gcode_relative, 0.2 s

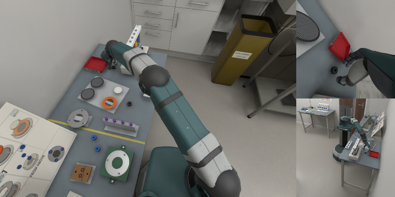R 596 582 833, 35 -10 -93, 28 96 0, 44, tips 15 18 124, 24 77 125, 6 77 125. Base. Camera 7 190 1462, 51 13 -85, 25 -97 0

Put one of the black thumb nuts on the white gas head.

G91 G1 X-0.4 Y2.2 Z-12.3 A0.0 B0.0 C0.0 S44.0
